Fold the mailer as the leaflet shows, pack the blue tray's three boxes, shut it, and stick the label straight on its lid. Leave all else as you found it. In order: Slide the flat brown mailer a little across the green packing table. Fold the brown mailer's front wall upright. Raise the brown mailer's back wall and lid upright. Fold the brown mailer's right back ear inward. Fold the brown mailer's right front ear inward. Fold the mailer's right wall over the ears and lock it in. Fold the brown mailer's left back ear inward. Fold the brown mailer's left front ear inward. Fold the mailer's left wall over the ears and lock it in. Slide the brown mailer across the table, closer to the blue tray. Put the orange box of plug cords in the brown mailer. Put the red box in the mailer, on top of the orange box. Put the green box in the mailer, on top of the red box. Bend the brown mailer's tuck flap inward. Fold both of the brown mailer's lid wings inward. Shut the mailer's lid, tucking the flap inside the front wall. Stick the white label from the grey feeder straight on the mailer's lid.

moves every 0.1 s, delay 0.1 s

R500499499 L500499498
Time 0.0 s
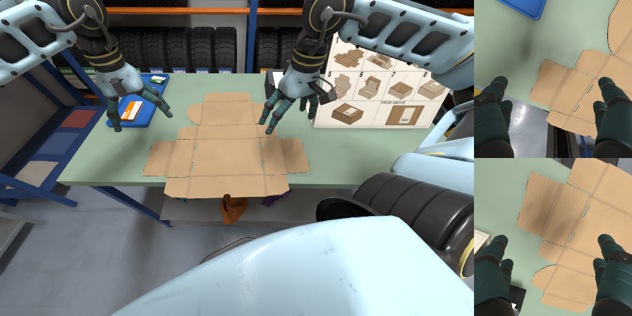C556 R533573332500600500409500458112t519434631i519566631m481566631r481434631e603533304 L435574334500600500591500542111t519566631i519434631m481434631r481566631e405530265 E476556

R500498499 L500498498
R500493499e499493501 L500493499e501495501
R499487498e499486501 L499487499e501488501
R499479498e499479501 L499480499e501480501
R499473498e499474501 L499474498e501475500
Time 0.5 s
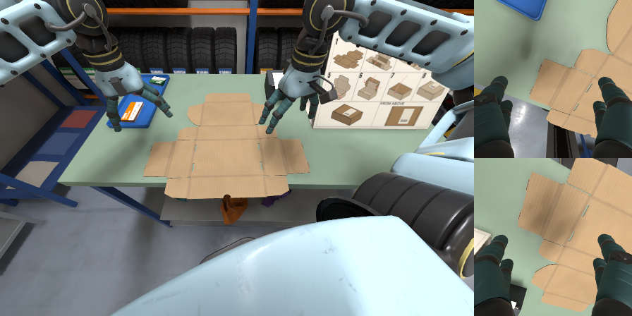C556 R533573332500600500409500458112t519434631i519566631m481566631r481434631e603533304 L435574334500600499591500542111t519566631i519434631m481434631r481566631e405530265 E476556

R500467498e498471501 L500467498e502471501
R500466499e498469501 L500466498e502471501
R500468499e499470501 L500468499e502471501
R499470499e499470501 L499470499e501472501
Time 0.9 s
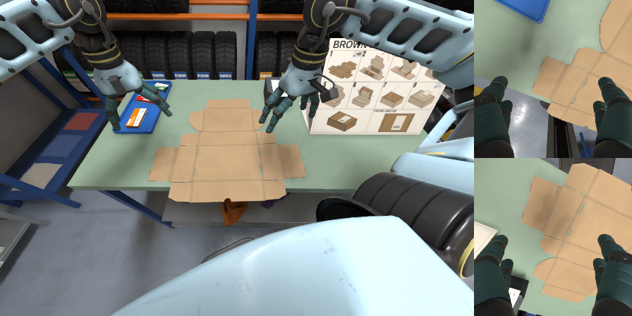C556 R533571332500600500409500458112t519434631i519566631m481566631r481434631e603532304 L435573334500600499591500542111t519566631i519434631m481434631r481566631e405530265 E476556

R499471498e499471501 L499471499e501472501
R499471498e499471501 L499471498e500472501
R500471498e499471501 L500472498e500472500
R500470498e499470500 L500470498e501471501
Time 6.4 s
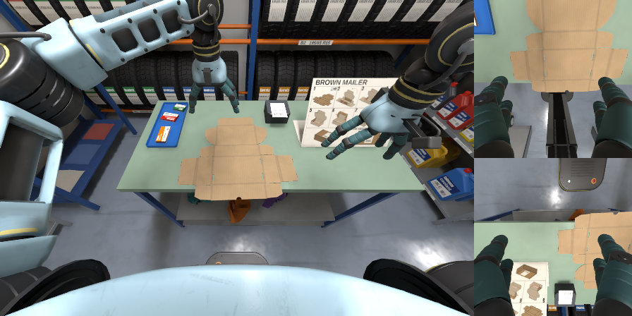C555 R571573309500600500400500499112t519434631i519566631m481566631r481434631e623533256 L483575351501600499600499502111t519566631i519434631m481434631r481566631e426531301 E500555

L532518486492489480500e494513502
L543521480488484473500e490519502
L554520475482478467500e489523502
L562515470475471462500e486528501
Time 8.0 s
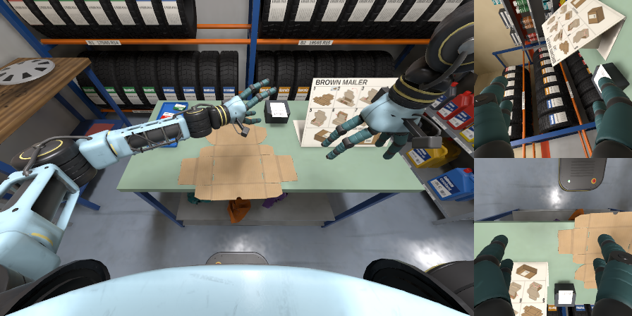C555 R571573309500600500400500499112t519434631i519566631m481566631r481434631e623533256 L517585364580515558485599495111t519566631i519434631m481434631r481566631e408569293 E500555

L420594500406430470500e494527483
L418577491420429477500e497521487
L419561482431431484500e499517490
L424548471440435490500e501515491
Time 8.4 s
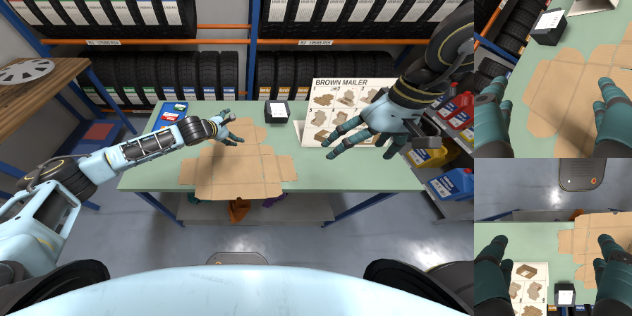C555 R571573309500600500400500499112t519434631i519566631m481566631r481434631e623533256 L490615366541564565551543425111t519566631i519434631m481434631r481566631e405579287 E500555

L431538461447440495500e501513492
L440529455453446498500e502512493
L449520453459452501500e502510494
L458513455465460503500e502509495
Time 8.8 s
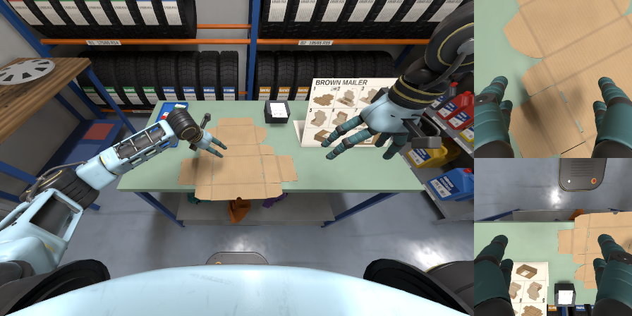C555 R571573309500600500400500499112t519434631i519566631m481566631r481434631e623533256 L468629353513593535593501462111t519566631i519434631m481434631r481566631e404583283 E500555

L466507460471468505500e502507497
L474503466477475505500e502506498
L481500475483482504500
L488499484489489503500
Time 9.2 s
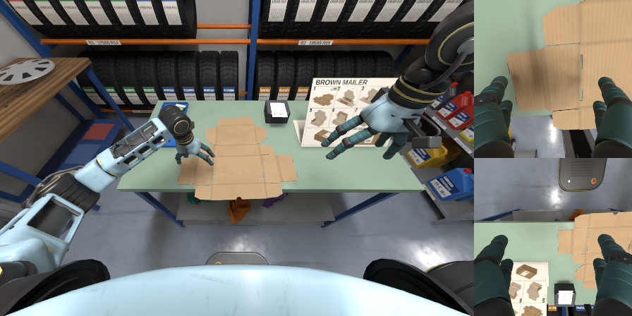C555 R571573310500600500400500499112t519434631i519566631m481566631r481434631e623533256 L458631342503599510600497495111t519566631i519434631m481434631r481566631e403586281 E500555

hold
hold
hold
hold
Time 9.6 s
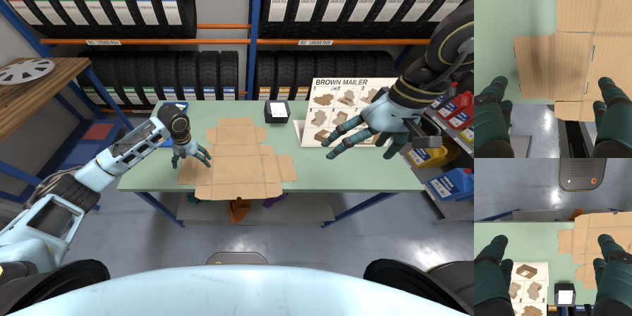C555 R571573310500600500400500499112t519434631i519566631m481566631r481434631e623533256 L455631338500600500600500505111t519566631i519434631m481434631r481566631e404586281 E500555

hold
hold
L499500498
hold
L499499498
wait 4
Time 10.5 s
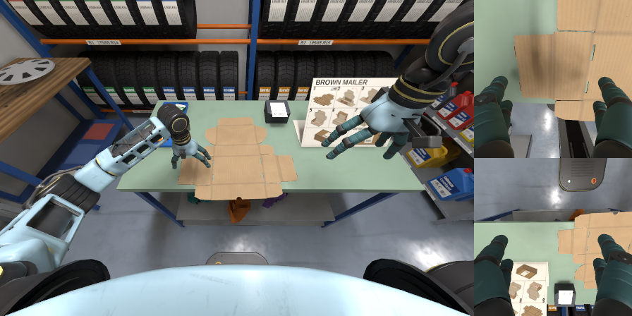C555 R571573310500600500400500499112t519434631i519566631m481566631r481434631e623533256 L455631337500600500600500505111t519566631i519434631m481434631r481566631e403586281 E500555

R498501499500499501500
R494503500500496503500
R489507501500491506500
R483510502500486509500
R477514504501482512500
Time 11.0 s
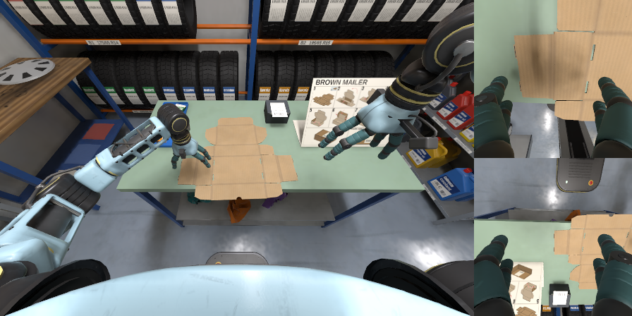C555 R569575310496600499400496493112t519434631i519566631m481566631r481434631e623533256 L455631337500600500600500505111t519566631i519434631m481434631r481566631e403586281 E500555

R471517505502478516500
R465520506504474519500
R460521506506471523500
R456521506510469526500
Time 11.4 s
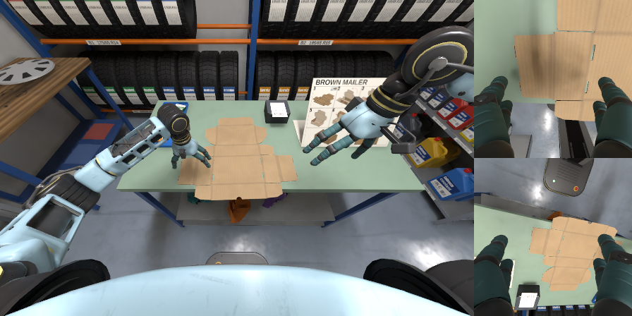C555 R559581312479598498408479468112t519434631i519566631m481566631r481434631e623535258 L455631337500600500600500505111t519566631i519434631m481434631r481566631e404586281 E500555

R452521507514468529500e502518505
R450520509518469531500e502519505
R450518511523471532500e502521504
R452516514528474533500e502522503
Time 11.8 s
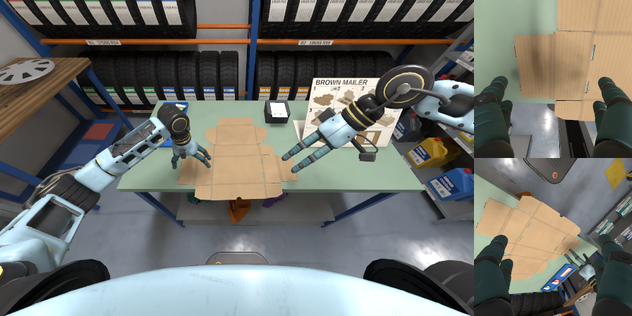C555 R545587314454589498431462438112t519434631i519566631m481566631r481434631e623540260 L455631337500600500600500505111t519566631i519434631m481434631r481566631e403586281 E500555

R456514517534478532500e502523501
R463514521539484530500e502524500
R472515526544491526500e502525497 Le501499501
R482517530547498520500e502526494
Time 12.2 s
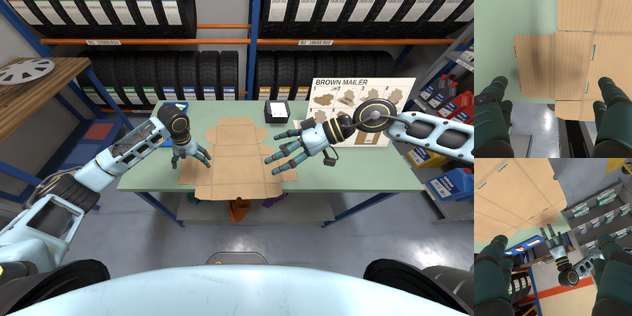C555 R527592321422562509468473409112t519434631i519566631m481566631r481434631e624546262 L455631337500600500600500505111t519566631i519434631m481434631r481566631e404586281 E500555

R495522533550506512500e502526492
R509530534550513502500e501526491
R524538532549519491500e502524488
R538548527545524479500e501522488
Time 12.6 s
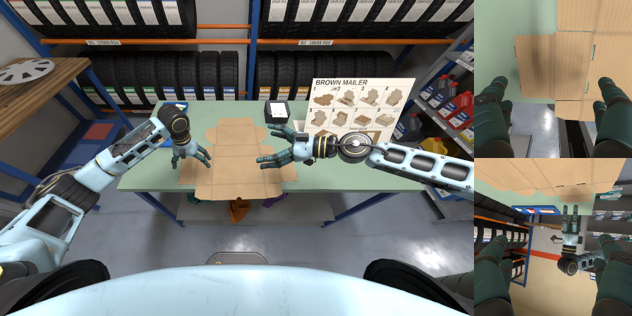C555 R525599333417538540465520409112t519434631i519566631m481566631r481434631e624555260 L455631337500600500600500505111t519566631i519434631m481434631r481566631e403586281 E500555

R552556519540526468500e501520487
R566564512531530458500e500520488
R566558516512537464500e496523498
R544534528492542491500e490525514
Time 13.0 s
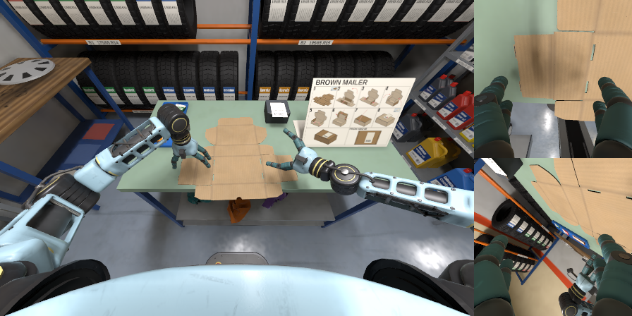C555 R542616341446535577458568440112t519434631i519566631m481566631r481434631e625561256 L455631337500600500600500505111t519566631i519434631m481434631r481566631e403586281 E500555

R511507540477543523500
R480485544470541546500
R459472539467537556500
R446465528465533559500e472508547
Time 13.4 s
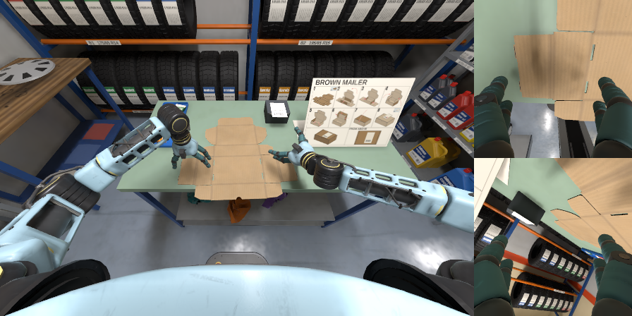C555 R547620354475546585420540455112t519434631i519566631m481566631r481434631e620569263 L455631337500600500600500505111t519566631i519434631m481434631r481566631e403586281 E500555

R438462516464529557500e471502546
R436462506463525551500e468501544
R446472499461522538500e467504539
R471492495462517517500e466510532
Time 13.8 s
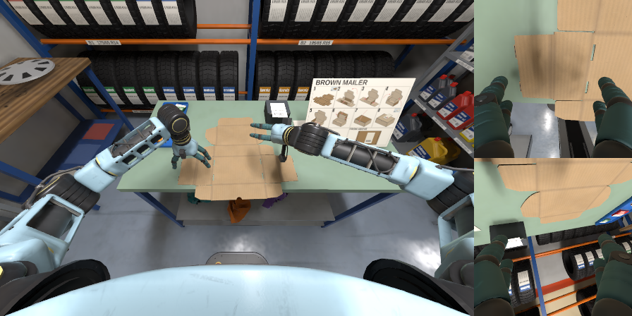C555 R530610360469559574405476480112t519434631i519566631m481566631r481434631e611572277 L455631337500600500600500505111t519566631i519434631m481434631r481566631e404586281 E500555

R500516492465510496500e470518521 L500500499
R524534487468502482500e474523512
R537542481470496476500e478525505
R540542476472492477500e482524501
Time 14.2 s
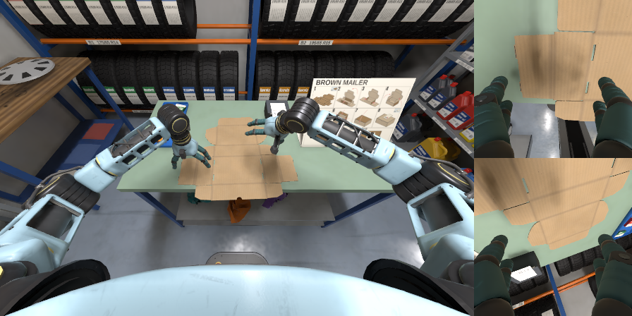C555 R528614357477585547405470508112t519434631i519566631m481566631r481434631e602576285 L455631337500600500600500505111t519566631i519434631m481434631r481566631e404586281 E500555

R537538472473490480500e484522499
R532532471475489484500e486519498
R526526472477490488500e487516498
R521520476481491491500e489513498
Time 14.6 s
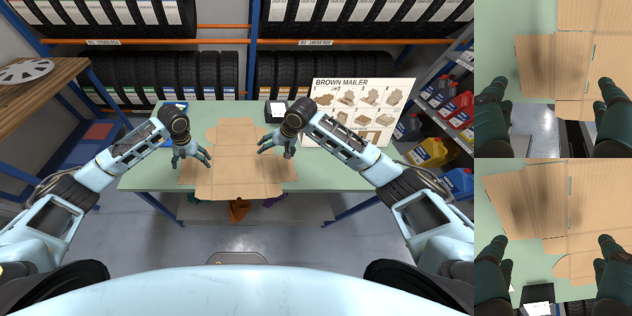C555 R540626348493598517400493502112t519434631i519566631m481566631r481434631e597583285 L455631337500600500600500505111t519566631i519434631m481434631r481566631e404586281 E500555

R515514480485493493500e491510499
R510509486490495495500e493507500
hold
R503502496
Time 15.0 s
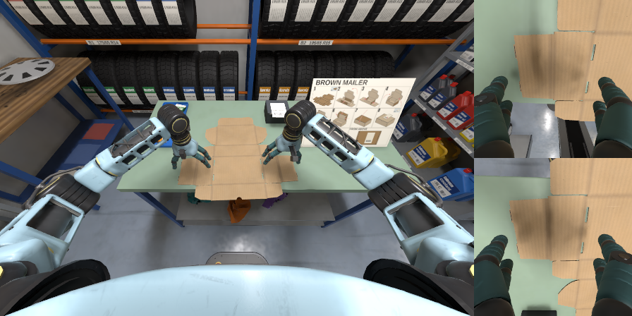C555 R544631342499600501400499495112t519434631i519566631m481566631r481434631e594587284 L455631337500600500600500505111t519566631i519434631m481434631r481566631e404586281 E500555

hold
R501500498
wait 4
R500499498
hold
hold
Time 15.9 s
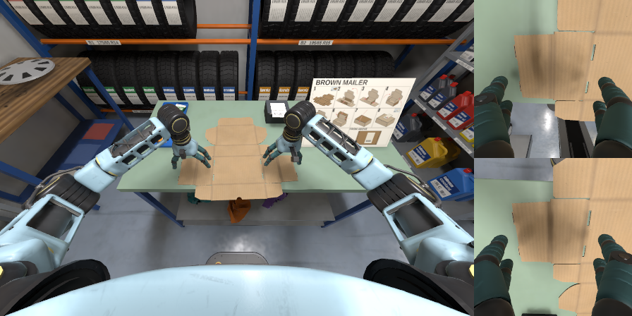C555 R545631342500600500400500495112t519434631i519566631m481566631r481434631e594587284 L455631337500600500600500505111t519566631i519434631m481434631r481566631e404586281 E500555

hold
R501514499t500503500i500496500m500497500r500503500 L501514499t500497500i500504500m500504500r500496500
R501529499t500505500i500495500m500495500r500505500 L501530499t500495500i500505500m500505500r500495500
R502542499t500505500i500495500m500495500 L501542499t500495500i500505500m500505500r500495500
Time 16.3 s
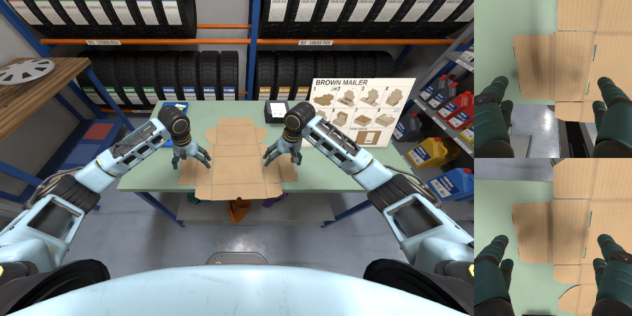C555 R545633341500600500400500495112t519436631i519564631m481564631r481436631e594588283 L455633337500600500600500505111t519564631i519436631m481436631r481564631e404586281 E500555

R502545499t500505500i500496500m500496500r500504500 L501545499t500495500i500505500m500505500r500496500
R501540499t500503501i500496501m500496501r500504501 L501540499t500497501i500506502m500506502r500495502
R500532499t500512502i500482503m500482503r500519503 L501532499t500488502i500519503m500519503r500481503
R500519499t500504500i500494501m500494501r500506501 L500520499t500497501i500505501m500505501r500495501
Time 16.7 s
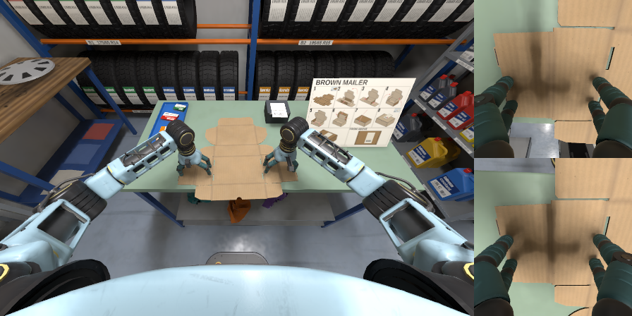C555 R545647341500600499400500495101t519442632i519559632m481559632r481441632e592591281 L456647337500600499600500505099t519558632i519443632m481443632r481558632e406591279 E500555

Rt500510501i500484502m500483502r500516502 Lt500490501i500515502m500515502r500485502
R501512499t500516501i500475501m500475501r500525501 Lt500485501i500525501m500525501r500474501
Rt500511501i500481501m500482501r500519501 Lt500488501i500520502m500521502r500479502
Rt500506501i500488501m500489501r500511501 Lt500494500i500514501m500515501r500484501
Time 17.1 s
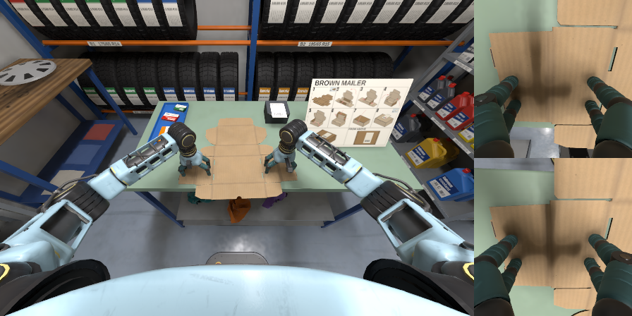C555 R545648344500600501400500495085t518449632i519551633m481550633r481449633e592592283 L456648339500600501600500505083t519549633i519450633m481449633r481552633e407592281 E500555

Rt500498500i500497500m500499500r500502500 Lt500502499i500504500m500505500r500494500
R501513492499501500500t500496500i500502500m500503500r500498500 L500513494t500506500i500499500m500499500r500499500
R500512478499502500500t500495500i500504500m500505500r500496500 L498512483499501500500t500507500i500496500m500498500r500501500
R498512464499503500500t500494500i500505500m500507500r500495500 L497512472499503500500t500507499i500495499m500496500r500503500
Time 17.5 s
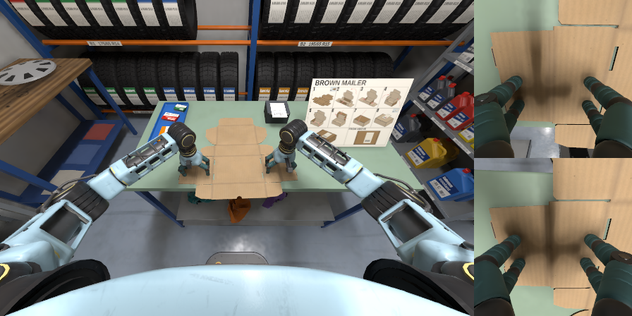C555 R545648342500600501400500496082t518450632i519549632m481547633r481451633e592592282 L456648338500600501600500504080t519549633i519452633m481451632r481550632e407592280 E500555

R497511453499503500500i500505500r500495500 L495511463t500505499i500494499m500495500r500503500
R497511455t501498500i500503500m500504500r500497500 L495511464499503500500m500496500r500502500
R498510468i500501500m500502499r500499500 L496510475t500502500i500497500m500498500
R499502484498501500500t501507500i500496500m500495500r500505500 L497502487i500498500r500499501
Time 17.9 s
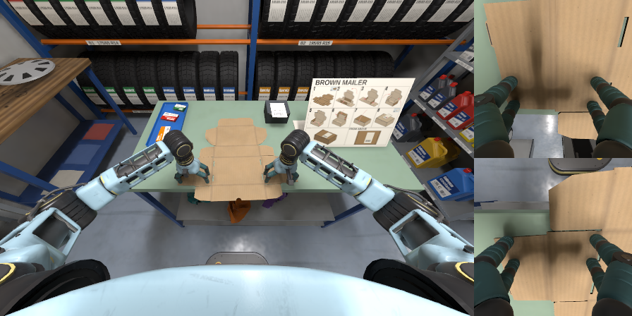C555 R544648330500600502400500498097t517442631i519555632m481556632r481444632e597594275 L454648329500600501600500502093t519556631i519446632m481445632r481557631e401592274 E500555

R499489494t501508500i500495500 L498489495m500499500
R500476497t501507500i500495500m500495500 L499476498i500498500
R500464498t500497500i500502500m500502500r500498500 L500464498r500499500e495488506
R500465497t500493500i500506500m500506500r500495500 L500465497t500501499i500497499m500498499r500502499
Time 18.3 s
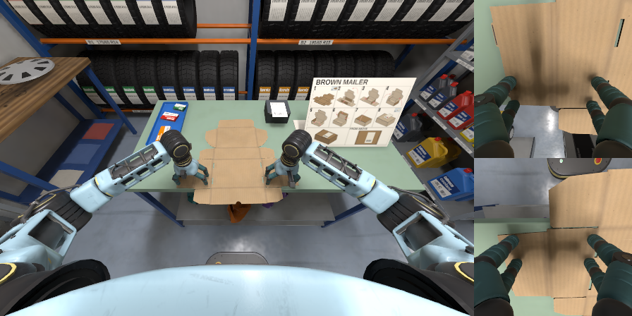C555 R544644327500600500400500499087t518449631i519552631m481552632r481448632e599593273 L454644326500600500600500501096t519557632i519445632m481444632r481556632e400591272 E500555

R500477497t500494500 L500477497
hold
Lm500499500
hold
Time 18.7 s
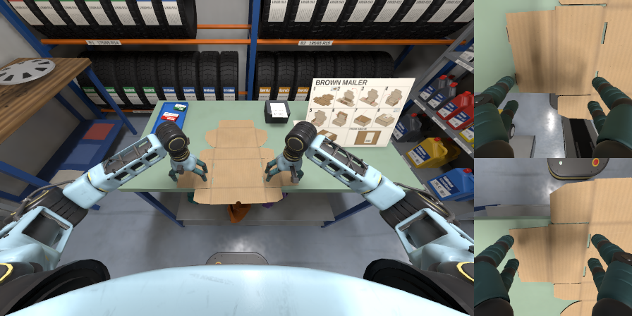C555 R544637327500600500400500499099t518442631i519558631m481558632r481443632e600591275 L454637326500600501600500501099t519558631i519442631m481442631r481558631e398589274 E500555

hold
R487497492502506506500t500502500i500498500m500499500r500501500 L499496504501498495500t500496500i500503500m500503500r500497500
R473495486503513512500t500512500i500489500m500489500r500511500 L497494510502497490500t500487500i500512500m500512500r500487500
R459493479504520519500 L495491515503495486500t500487500i500512500m500512500
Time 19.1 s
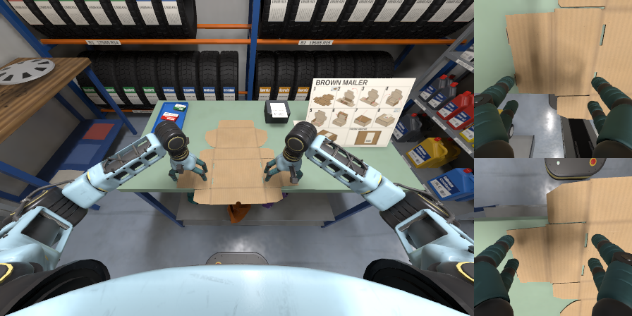C555 R542637326497600501400497502097t518443631i519557631m481558632r481443632e600591274 L454636327502600501600498502096t519556631i519443631m481443631r481557631e398588273 E500555

R450493475505524523500t500511500i500489500m500490500r500510500 L494491518504495484500t500494500i500512500m500512500r500488500
R447494471507525526500t500511499i500489499m500490499r500510499 L494490519504494482500t500496500i500505500m500505500r500495500
R447497468508525527500t500511500i500489500m500490500r500510500 L494490520504494481500i500501500m500501500
R451502465510524528500t500512500i500489500m500489500r500511500 L494489520504494481500t500492500i500507500m500507500r500492500
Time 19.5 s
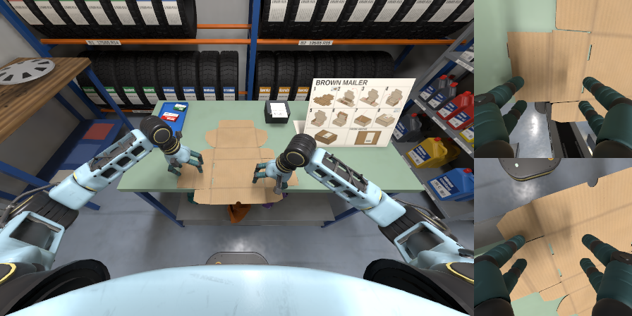C555 R526635318474596511408472527068t518459631i519543631m481545631r481456631e600597268 L453634333520598505598479507073t519545631i519455631m481455631r481545631e395587271 E500555

R454507462513523529500t500512500i500488500m500489500r500512500 L495489520505494481500t500499500i500501500m500501500r500499500
R458513460515521530500t500512500i500488500m500489500r500512500 L495489520505494482500i500501500m500501500
R461518459517519530500t500505500i500488500m500488500r500512500 L495489520505494482500r500502500
R469519459519517530500t500505500i500495500m500489500r500506500 L495489520504494481500
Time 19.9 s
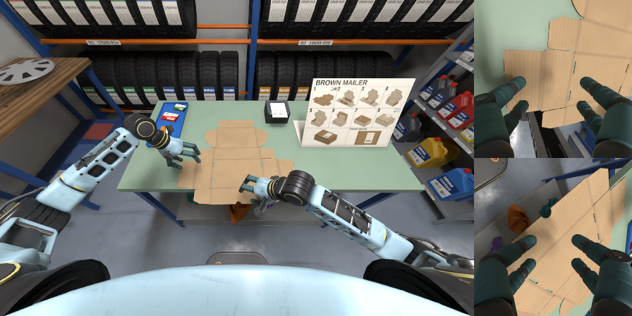C555 R511637307452581533431441542040t518473631i519530631m481532632r481469632e601603251 L452630340540591511590459512069t519543631i519457631m481457631r481542631e393587267 E500555

R478518460521514530500i500495500m500494500r500506500 L494490520504494481500
R490518466524510530500i500496499m500496499r500504499 L494490521505493481500
R501521473525506529500t500508498i500487497m500489497r500513497 L495490521505493482500
R512525481526502528500t500501500i500499500m500498500r500501500 L495490520504493482500
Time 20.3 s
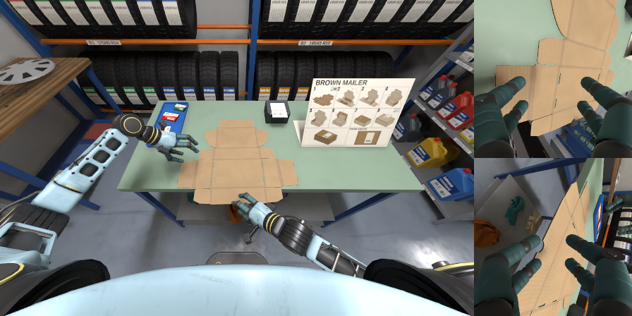C555 R504643298436551558463414534030t518477631i519523631m481524631r481476631e600604225 L450626348557580519579440516070t519543631i519457631m481457631r481543631e393588266 E500555

R517527487526500527500 L495490520504494482500
R514525498524500524500m500504501 L495490521504494481500
R506521509520500520500 L495490521505494481500
R493513518514501514500t500499500r500499500 L495490520504493481500
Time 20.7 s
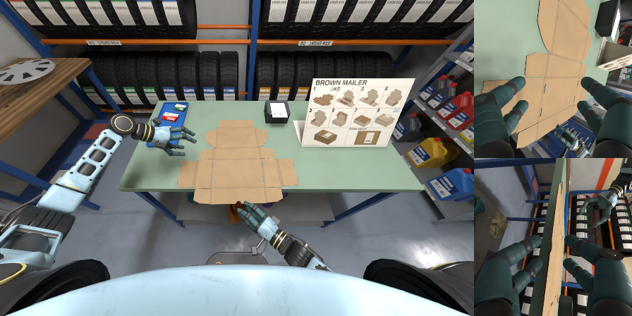C555 R507650296427513567491401509029t518478631i519523631m481522631r481477631e592603209 L449623355571565526563424518070t519543631i519457631m481457631r481543631e394591266 E500555

R483506523 L496491519504493482500
R476502524 L496491518504494483500
R476500523 L497492515504495485500
R483500516 L498494511503496490500
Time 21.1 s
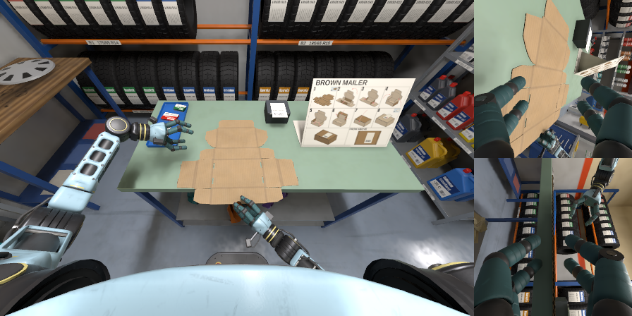C555 R502652303427499569500400500030t518477631i519523631m481523631r481477631e582610214 L447619361581549534545413518070t519543631i519457631m481457631r481543631e398594266 E500555

R491499508 L500497505
hold
hold
hold
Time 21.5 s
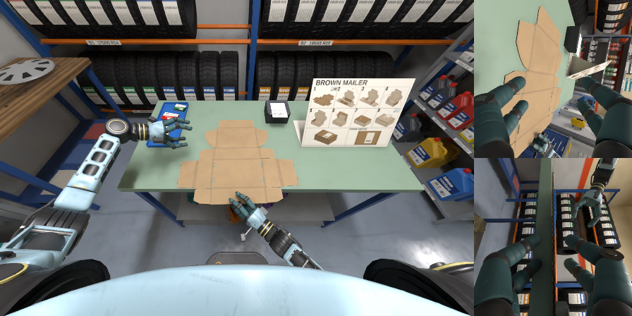C555 R498652306427500569500400500030t518477631i519523631m481523631r481477631e579613217 L447618364583543537539410517070t519543631i519457631m481457631r481543631e400596267 E500555

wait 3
R501500500 L502499499
hold
hold
R501500499
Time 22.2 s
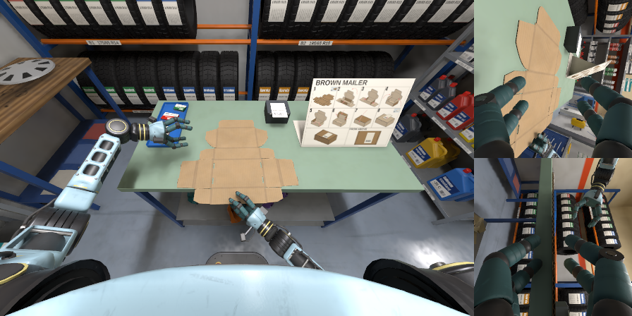C555 R498652306427500569500400500030t518477631i519523631m481523631r481477631e579613217 L447618364583543537539410517070t519543631i519457631m481457631r481543631e400596267 E500555

L501499499
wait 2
Rt500505500i500495500m500495500r500505500
hold
Rt500505500i500495500m500495500r500505500
Rt500505500i500495500m500495500r500505500
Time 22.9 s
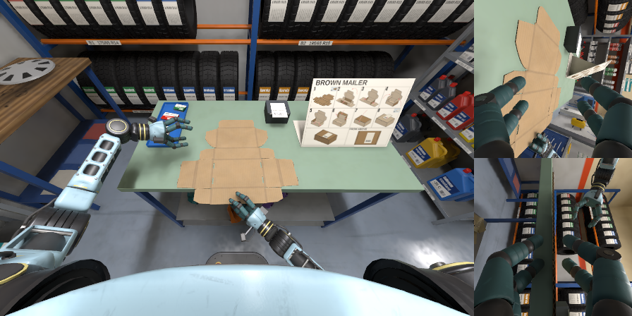C555 R499652306427500569500400500022t518481631i519519631m481520631r481481631e579613217 L447618364583543537539410517070t519543631i519457631m481457631r481543631e400596267 E500555

Rt500505500i500495500m500495500r500505500
Rt500505500i500495500m500495500r500505500
Rt500505500i500495500m500495500r500505500
Rt500505500i500495500m500495500r500505500
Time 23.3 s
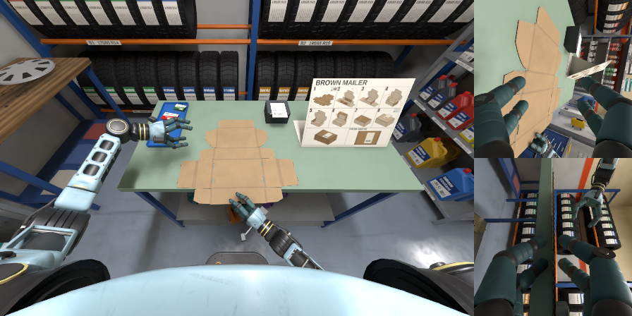C555 R499652306427500569500400500011t518487631i519514631m481514631r481486631e579613217 L447618364583543537539410517070t519543631i519457631m481457631r481543631e400596267 E500555

Rt500505500i500495500m500495500r500505500
Rt500505500i500495500m500495500r500505500
Rt500505500i500495500m500495500r500505500
Rt500501500i500499500m500499500
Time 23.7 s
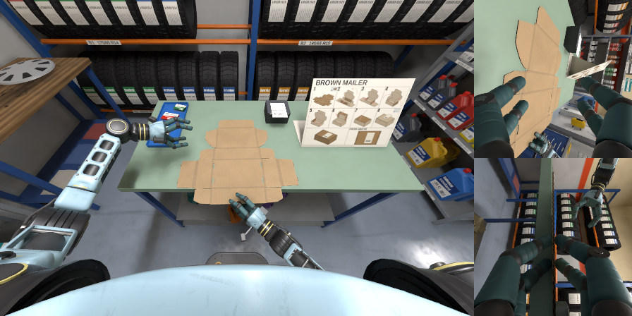C555 R499652306427500569500400500001t518492631i519509631m481509631r481491631e579613217 L447618364583543537539410517070t519543631i519457631m481457631r481543631e400596267 E500555

Rt500509495i500485492m500485492r500514493
Rt500519488i500471481m500471481r500527482
Rt500525483i500463471m500463471r500535472
Rt500523485i500464473m500465473
Rr500533474
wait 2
R500500491
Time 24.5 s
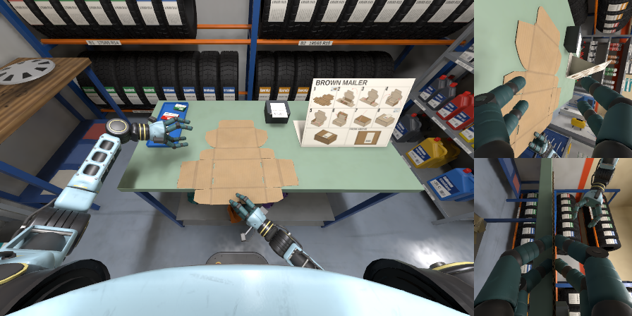C555 R499652306427500569500400500000t518495630i519507631m481507630r481495630e579613217 L447618364583543537539410517070t519543631i519457631m481457631r481543631e400596267 E500555

R499500482500501500500
R498500476500502500500
R498500475
R499500481
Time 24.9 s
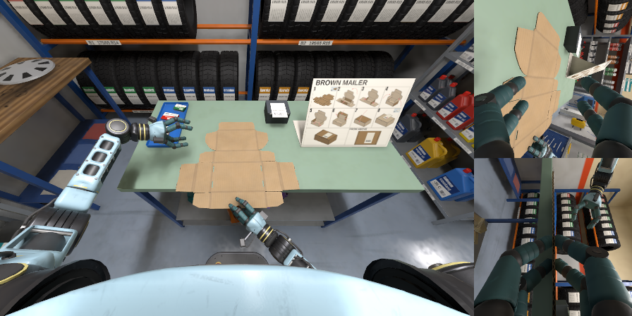C555 R498652301428500569500400500000t518495630i519507631m481507630r481495630e579612214 L447618364583543537539410517070t519543631i519457631m481457631r481543631e400596267 E500555

R500500489500501500500
hold
hold
hold
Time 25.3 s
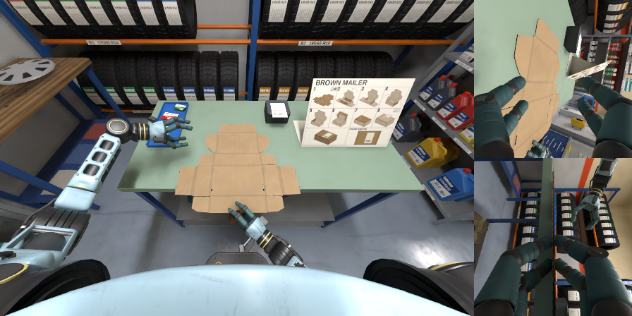C555 R498652298429500570500400500000t518495630i519507631m481507630r481495630e578610210 L447618364583543537539410517070t519543631i519457631m481457631r481543631e400596267 E500555

hold
R500490500498500500500 L509510511500501500500
R500480500495500500500 L516523523
R501472501493500500500 L522535530
R502470502493500500500 L524543528500501500500
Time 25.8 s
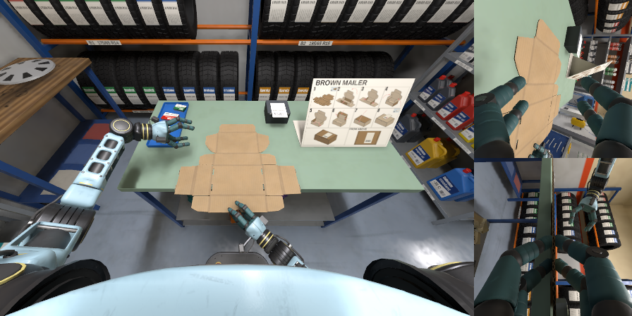C555 R498650298429502570500400502000t518495630i519507631m481507630r481495630e579609210 L449621367583542536539409517070t519543631i519457631m481457631r481543631e403596271 E500555

R501469501493500501500 L522544519
R500471500494500501500 L519541510
R500479499496500500500 L523529504
R500488499498500500500 L530515502
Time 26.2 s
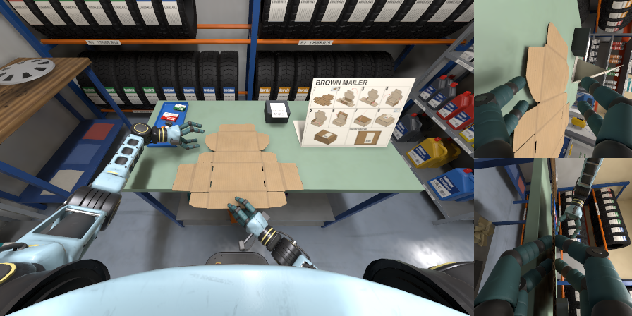C555 R498640299429508570500401511000t518495630i519507631m481507630r481495630e585607208 L456635374584541535538409516070t519543631i519457631m481457631r481543631e414596280 E500555

L537506501
L541501501
L541500501
R500502499501500500500 L537499501
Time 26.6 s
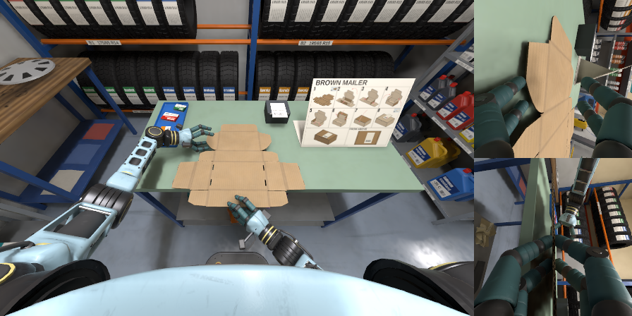C555 R498637299429509570500401513000t518495630i519507631m481507630r481495630e586606208 L466639375584542535539409517070t519543631i519457631m481457631r481543631e420597282 E500555

R500514498504499500500 L526499500
R500528497507499500500
R500538497510499500500 L505499499i500501500
R500540496510499500500
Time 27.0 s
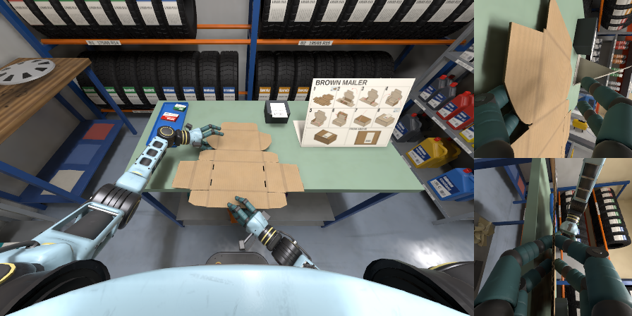C555 R498641299429506570500400509000t518495630i519507631m481507630r481494630e584607208 L476639376583542535539409517070t519543631i519456631m481457631r481543631e424598282 E500555

R500530497507500499500 L501499499
hold
R500506498
Lm500501500
